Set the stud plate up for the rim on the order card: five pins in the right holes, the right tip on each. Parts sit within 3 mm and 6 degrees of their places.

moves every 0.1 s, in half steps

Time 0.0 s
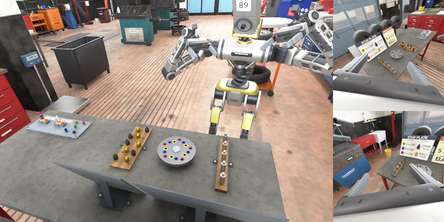C535 R546579484532532411407493464110e498626547 L605560441420536452464535586110e696592449

hold
B504500497
B516500491
B531500483
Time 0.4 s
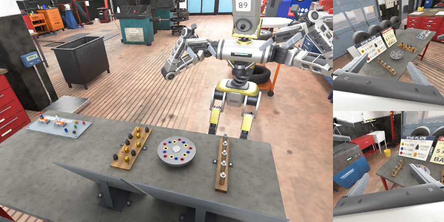C535 R544579482530532410406493466110e497626546 L602560438419536453465535587110e694592445

B544499476
B553498471
B556498469
B554499470
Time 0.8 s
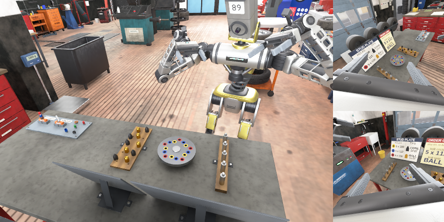C535 R529579469523532408404493474110e487625537 L583560421416536460472535589110e675592420

B547499473
B536499479
B522499488
hold
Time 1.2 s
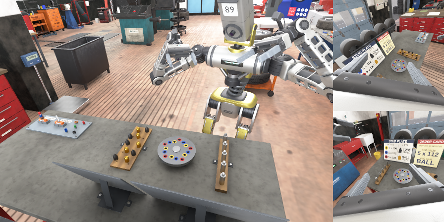C535 R515580460517532407402493480110e479626531 L567561408413536466478535591110e659592402

hold
R491496492504504498497 L495514497504498498496 B500500500
R470496476509510497500 L482536488510494495488
R448504459516514494500 L472564481515490491500
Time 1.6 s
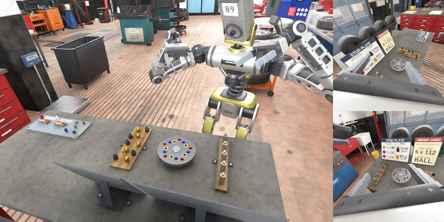C535 R511579456513537408401496484107e478623530 L565566407415540465476531592098e658593401

R438510457520518492487 L474582488520488487491
R429524458522524493500 L478596493523484487500
R422540458523526491493 L479608496524482485490
R422552466523526491500 L484612502524482485500
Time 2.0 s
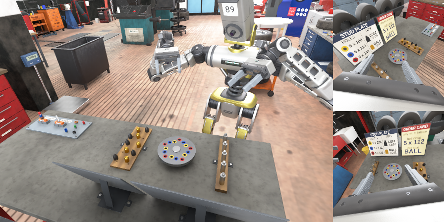C535 R495586447501551414400505502087e476618528 L560588406425555464468517593079e654599401

R427558473520528492493 L488610507523480487490
R432566479519528493500e505514503 L493610510522480485500
R434572483519528493493 L497612512523480484491
R437576487519530493500 L499612516523478484500
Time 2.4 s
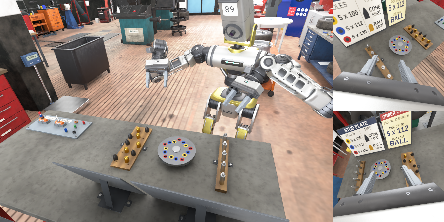C535 R480600443487564424403509524073e477621529 L558613408438569464455506589060e651607401

R439578494519530493492 L500610519520476484490
R442580498518530495500 L503608521519476486500
R443582499517532497493 L507604522519478486494
R447582501517532497500 L507592522511486490500
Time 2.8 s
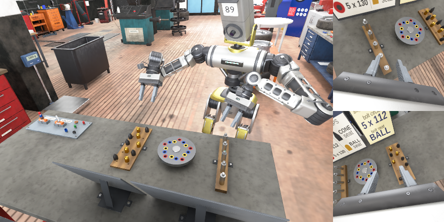C535 R469616442475573436411508544058e478624531 L559633412451579464442500581044e647617403

R452582504517532497493 L505574518
R454584508516532498500 L504550512
R456584509514532500493 L502530504
R457586510512528500500 L500516500
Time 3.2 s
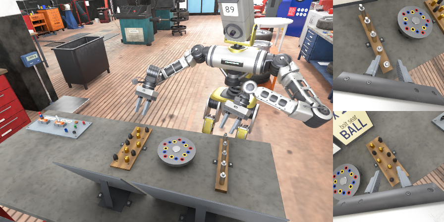C535 R457637444462581455426502567044e480627532 L560646415453581464440500580044e648623406

R462584511509522501495e514528507 L500508500500500500497
R472576513504512501500
R481564511 L500500500
R490544508
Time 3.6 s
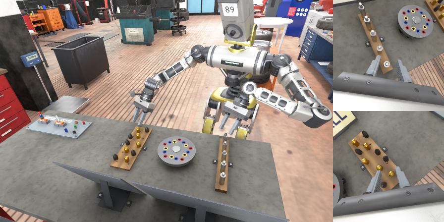C535 R451653446458582460431500573039e482632535 L560647415453581464440500580041e649623406

R498526503
R500512500
R500506500
hold
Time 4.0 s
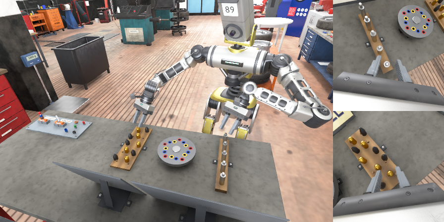C535 R451656447458582460431500573039e483633536 L560647415453581464440500580041e649623406

hold
R500500500
hold
L500504500
L500516500
L502532501
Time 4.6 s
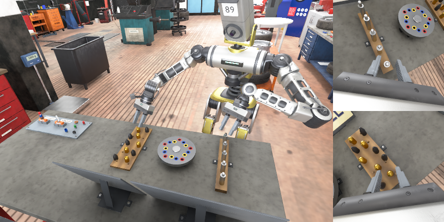C535 R451656447458582460431500573039e483633536 L560649415453581464440500580041e649624406

L502546501
L500552500e512514510
L500548500e511510509
L500540500
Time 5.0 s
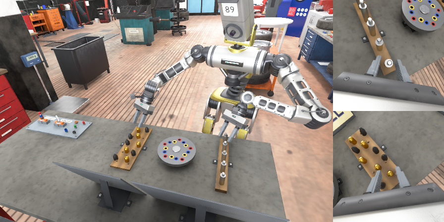C535 R451656447458582460431500573039e483633536 L560660415453581464440500580041e652627409

L500526500
L500514500
hold
hold
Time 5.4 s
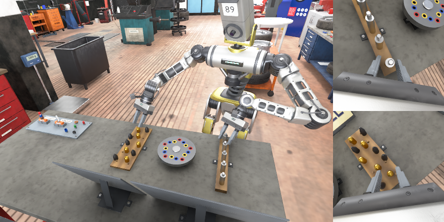C535 R451656447458582460431500573039e483633536 L560662415453581464440500580041e653629410

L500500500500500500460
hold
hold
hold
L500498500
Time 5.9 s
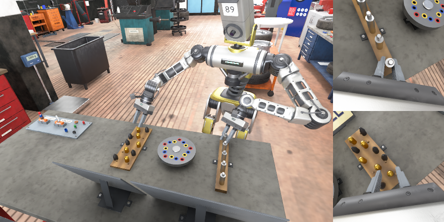C535 R451656447458582460431500573039e483633536 L560662415453581464440500580019e653629410

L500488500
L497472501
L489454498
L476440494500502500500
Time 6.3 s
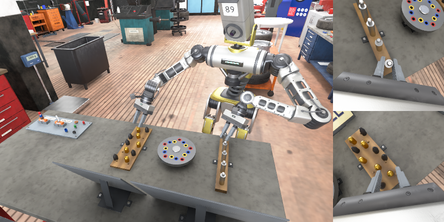C535 R451656447458582460431500573039e483633536 L559657414453580464440500580020e651627408

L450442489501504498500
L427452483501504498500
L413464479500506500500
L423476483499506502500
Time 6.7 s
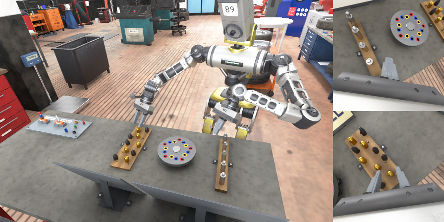C535 R451656447458582460431500573039e483633536 L544646411452581466443500582000e635623405

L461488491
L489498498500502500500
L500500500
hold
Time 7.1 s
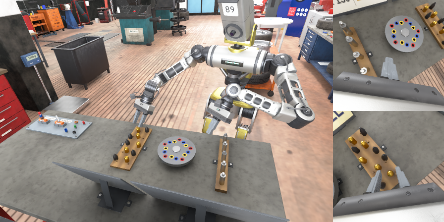C535 R451656447458582460431500573039e483633536 L539645410452581467444500583000e631622405

L504500501500500500509
L518496505500498500500
L536492507500498500519
L557486511500496500500
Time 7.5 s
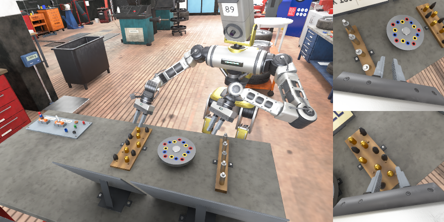C535 R451656447458582460431500573039e483633536 L543644411452581467444500583024e634622405

L573486517500494500513
L573498517500494500500
L561514513500496500505
L533524507
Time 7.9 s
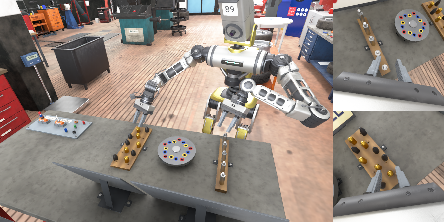C535 R451656447458582460431500573039e483633536 L557643414453581465441500580042e646622405

L511524502
L500516500
L500510500
hold
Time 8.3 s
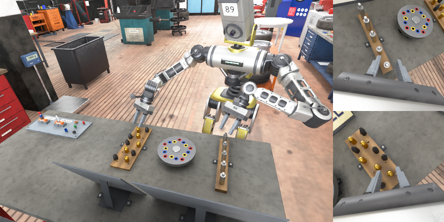C535 R451656447458582460431500573039e483633536 L559647415453581465441500580042e649624406

L500500500500498500500
hold
hold
L500516500
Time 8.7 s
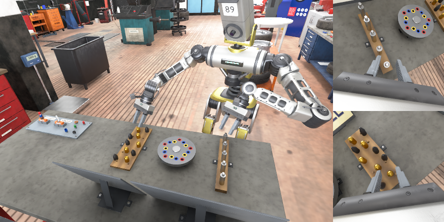C535 R451656447458582460431500573039e483633536 L560647415453581465440500580042e648624406

L500534500
L501546498
L500552500
L500548500
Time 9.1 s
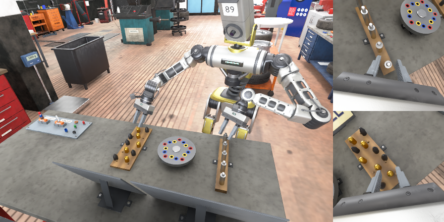C535 R451656447458582460431500573039e483633536 L559656414453581465440500580042e651627408

L500540500
L500526500
L500516500
hold
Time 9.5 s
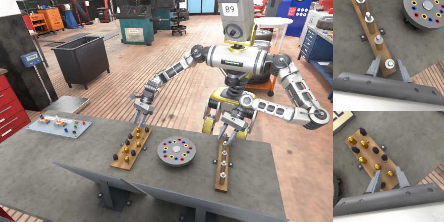C535 R451656447458582460431500573039e483633536 L559663414453581465440500580042e652630410

hold
L500498500500500500460
L500500500500500500460
L500500500500500500478
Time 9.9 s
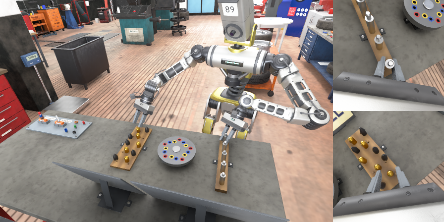C535 R451656447458582460431500573039e483633536 L560663414453581465440500580019e652630410

hold
hold
L500494500
L500488500
L500480500
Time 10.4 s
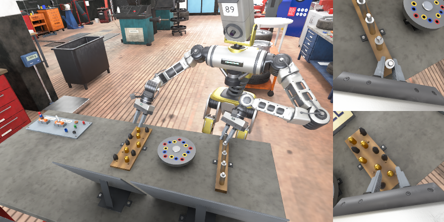C535 R451656447458582460431500573039e483633536 L560661414453581465440500580019e652630410

L499476502
L499472502
L500472500
L500482500
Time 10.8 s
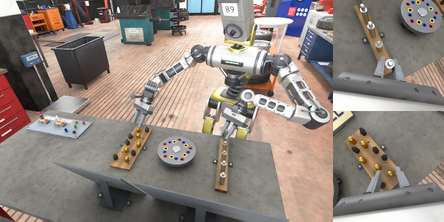C535 R451656447458582460431500573039e483633536 L559655414453581465440500580019e651628409

hold
hold
L488498497
L471494493500502500500
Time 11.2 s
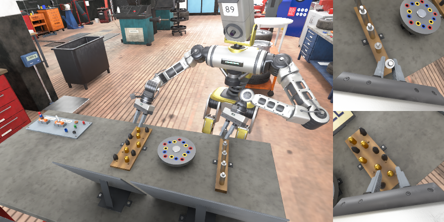C535 R451656447458582460431500573039e483633536 L558655414453581465440500580019e650628408

L453488488500504500500
L436482484500504500500e441490488
L419480481500506500500
L409478479500508500500
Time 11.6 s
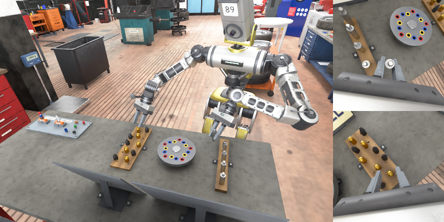C535 R451656447458582460431500573039e483633536 L542652410452581467443500582019e637626406

L404478478500508500500
L404478478499508502500
L404478478499510502500
L404480478499510502500
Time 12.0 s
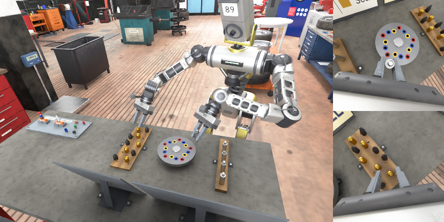C535 R451656447458582460431500573039e483633536 L521647405450581470449500586019e619622407

L404482478500508500500
L403484477500508500500
L403486477499508502500
L404490478499506502500
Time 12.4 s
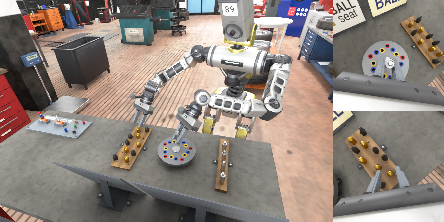C535 R451656447458582460431500573039e483633536 L500644401449581473454500589019e601616412

L413498479499504502500
L428506482
L456516488
L480522494
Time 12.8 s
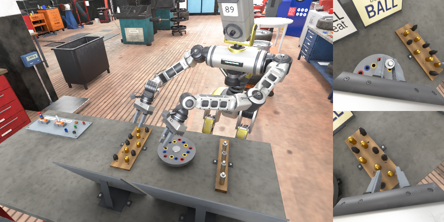C535 R451656447458582460431500573039e483633536 L486646398448581474455500589019e586610422

L495518497
L500512500
L500508500
hold
